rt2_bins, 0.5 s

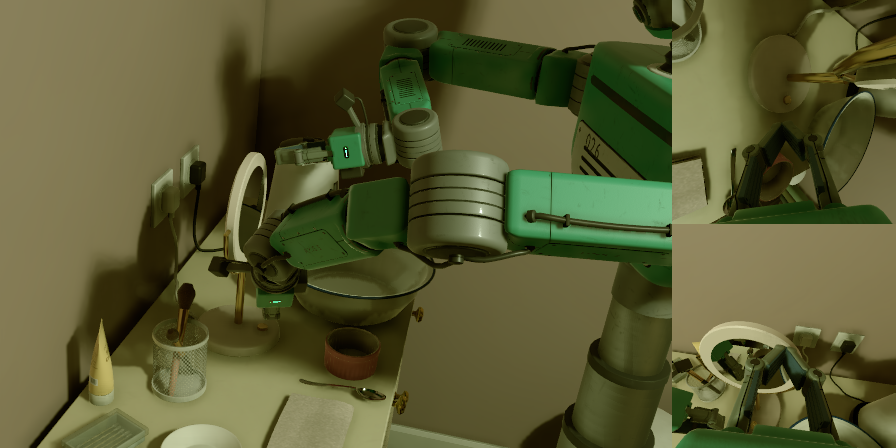R 556 -211 313, 94 -17 -28, -21 -97 -10, 0. L 559 -91 104, 0 -59 -81, 9 -80 59, 0. Camera 601 1028 775, -10 -90 -42, -99 6 11

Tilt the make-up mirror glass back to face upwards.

0 141 163 125 126 135 123 254 144 104 85 111 122 133 255
